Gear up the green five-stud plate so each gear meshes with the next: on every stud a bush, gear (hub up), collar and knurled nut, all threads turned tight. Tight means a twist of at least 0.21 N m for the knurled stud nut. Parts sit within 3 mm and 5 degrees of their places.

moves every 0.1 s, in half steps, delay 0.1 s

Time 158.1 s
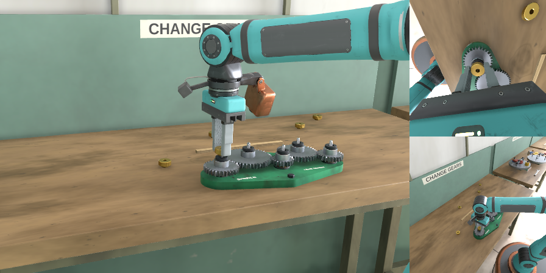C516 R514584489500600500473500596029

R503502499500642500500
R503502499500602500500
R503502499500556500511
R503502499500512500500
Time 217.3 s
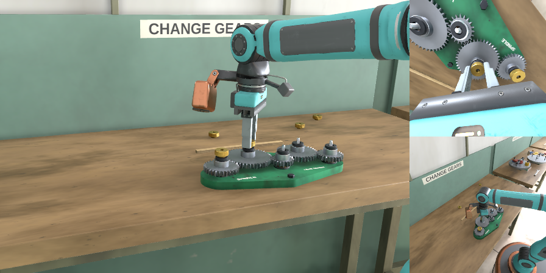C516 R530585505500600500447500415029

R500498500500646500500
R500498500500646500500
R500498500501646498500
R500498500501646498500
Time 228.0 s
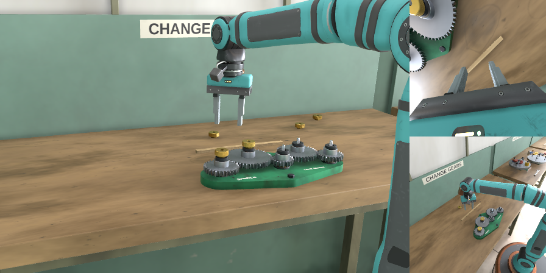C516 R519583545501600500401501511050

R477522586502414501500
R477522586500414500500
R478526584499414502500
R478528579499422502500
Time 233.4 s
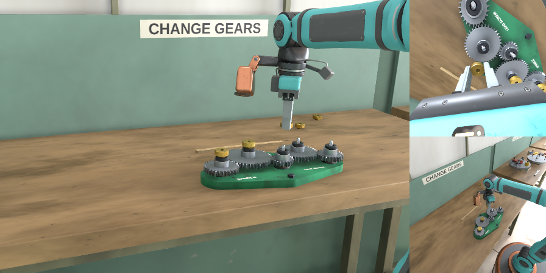C516 R557578522499600501478500402029

R530512467
R515510482
hold
hold
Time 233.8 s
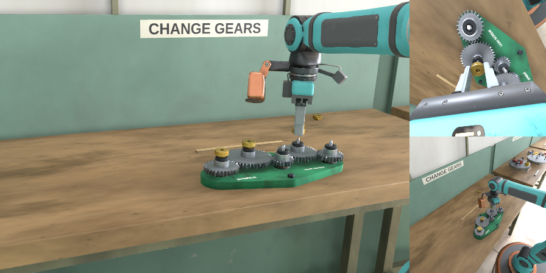C516 R562580517500600500482500402029

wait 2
R500502500
R502506501
R502510501
R503512499
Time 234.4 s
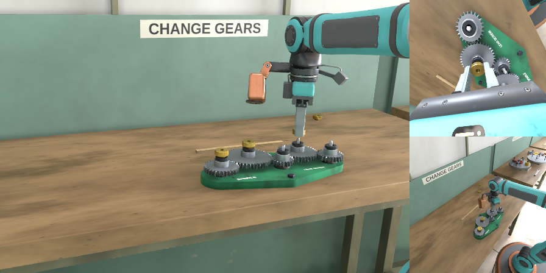C516 R562581517500600500482500402029

R501512498
R501512498
R501512498
hold
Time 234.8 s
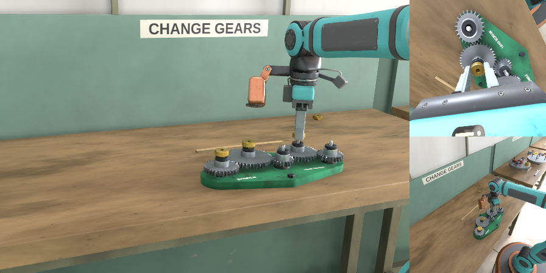C516 R562583517500600500482500402029

hold
hold
R503502499502510501500
R503502499502528501500
R503502499500566500500
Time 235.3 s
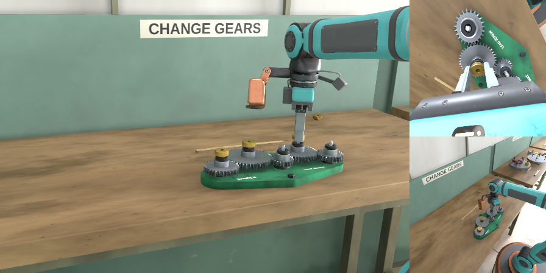C516 R562584517500600500480500402029

R501502498500602500500
R501502498500630500500
R501502498500644500500
R501502498500648500500
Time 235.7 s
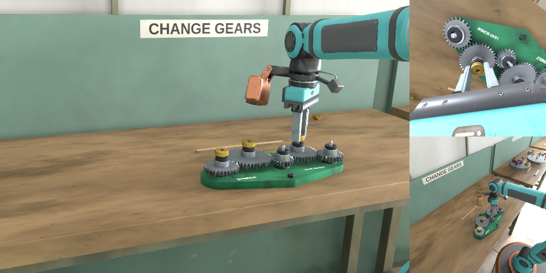C516 R562584517500600500432500426029

R501502498500650500500
R501502498500650500500
R501502498500652500500
R501502498501652498500
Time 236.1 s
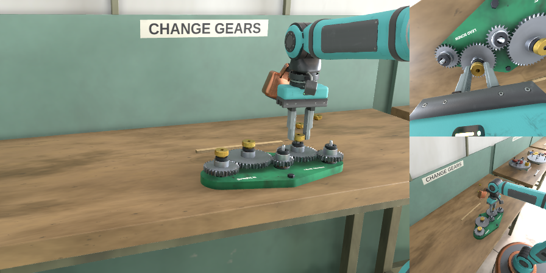C516 R562584517500600500400500499029

R501502498501650498500
R503502499500650500500
R503502499500650500500
R503502499500652500500
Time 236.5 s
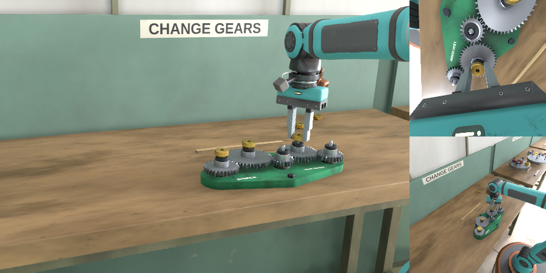C516 R562584517500600500424500565029

R503502499500652500500
R503502499500652500500
R502502501500650500500
R502502501498650499500
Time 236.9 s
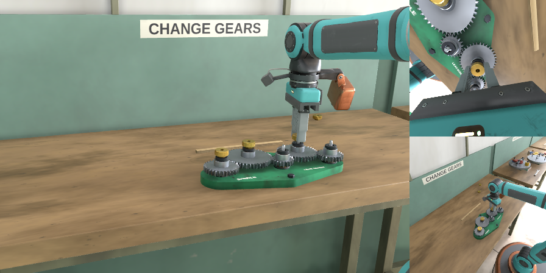C516 R562584517500600500497500600029

R503502499498650499500
R503502499500640500500
R503502499500602500500
R503502499500556500512
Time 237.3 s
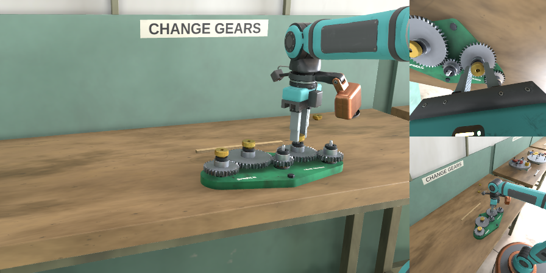C516 R562584517500600500570500572029

R503502499500512500500
R501502498500478500500
R501498498500434500500
R501496498500398500500
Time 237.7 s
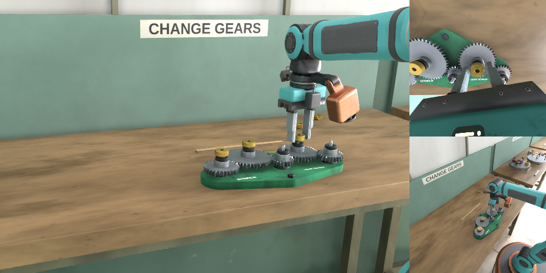C516 R562584517500600500580500560041

R501496498500372500500
R501496498500360500500
R501496498500356500500
R501496498500354500500
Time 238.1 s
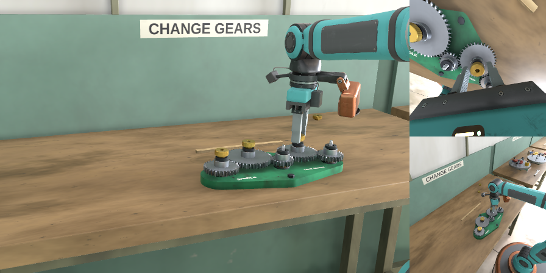C516 R562584517500600500524500597041

R501496498500354500500
R501496498500354500500
R501498498502354501500
R501498496502354501500
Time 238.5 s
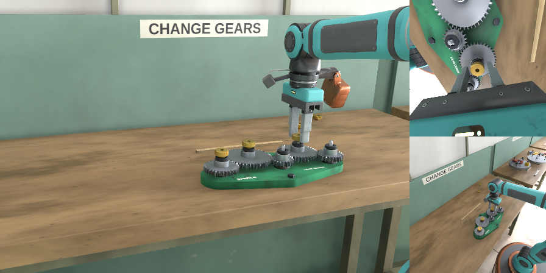C516 R562584517500600499447501585041

R501498496502354501500
R501498498500354500500
R501498498500354500500
R501498498500354500500
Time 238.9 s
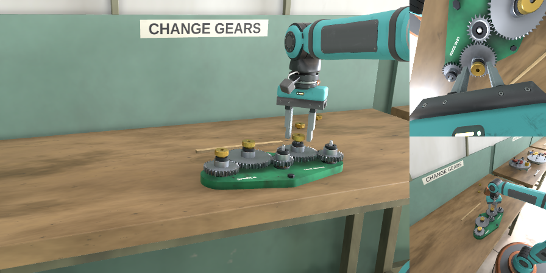C516 R562584517500600500405500530041

R501498498500354500500
R501498498499354502500
R501498498499354502500
R501498498499354502500
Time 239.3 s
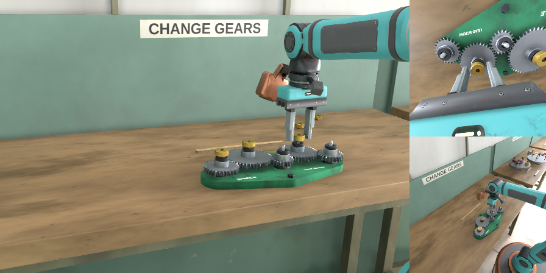C516 R562584517501600500412501452041

R501498498500354500500
R501498498500354500500
R501498498500354500500
R501498498500354500500
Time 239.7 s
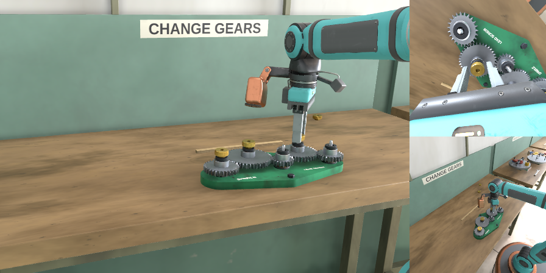C516 R562584517500600500474500404041

R501498498500354500500
R500498500500354500500
R500498500500354500500
R501498498498354499500
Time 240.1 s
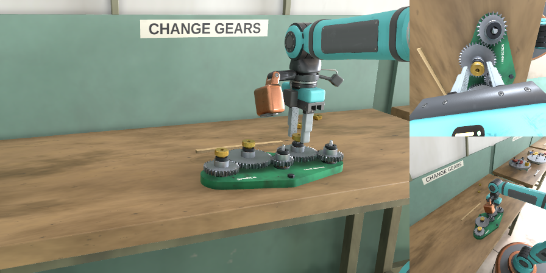C516 R562584517500600501560500420041

R501498498498354499500
R501498498500354500500
R501498498500378500500
R501498498500422500500
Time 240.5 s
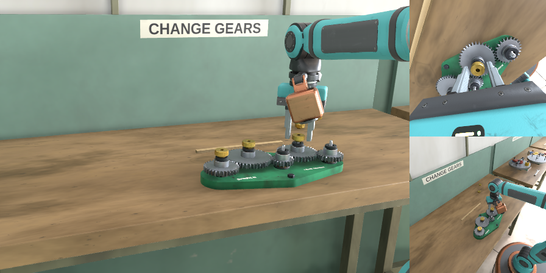C516 R562584517500600500599500487041

hold
hold
hold
hold
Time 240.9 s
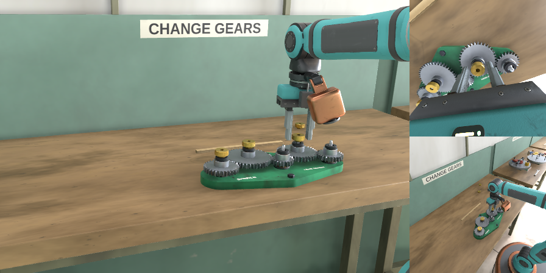C516 R562584517500600500599500512041

hold
R501498498500510500460
R501498498500528500500
R501498498500564500500
R501498498500600500500
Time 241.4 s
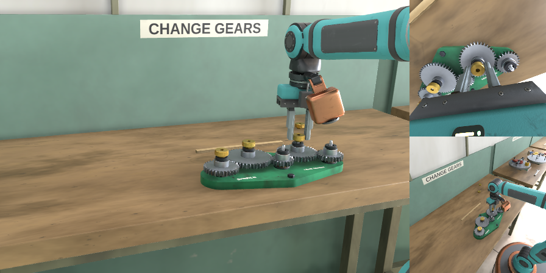C516 R562584517500600500600500503029

R501498498500626500500
R501498498500640500500
R501498498500644500500
R501498498500646500500
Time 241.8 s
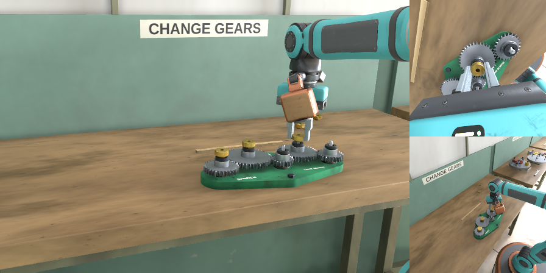C516 R562584517500600500586500449029

R501498498500646500500
R501498498500646500500
R501498498500646500500
R501498498500646500500
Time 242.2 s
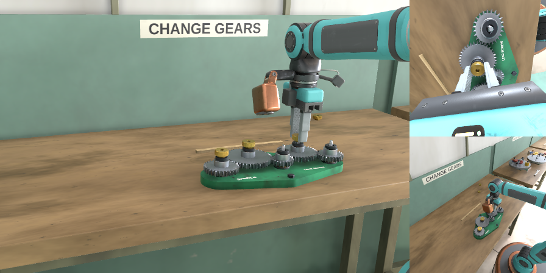C516 R562584517500600500513500401029

R501498498500646500500
R501498498500646500500
R501498498500646500500
R501498498500646500500
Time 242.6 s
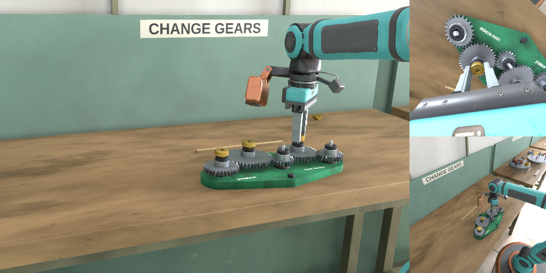C516 R562584517500600500437500422029

R501498498500646500500
R501498498500646500500
R501498498500646500500
R501498498500646500500
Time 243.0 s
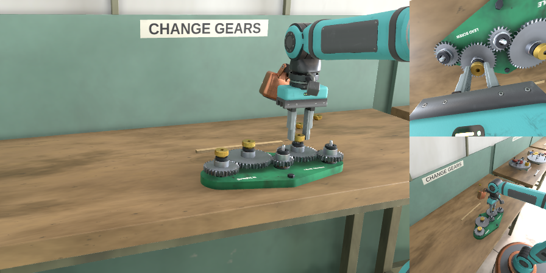C516 R562584517500600500400500491029

R501498498500646500500
R501498498500646500500
R501498498500646500500
R501498498500646500500
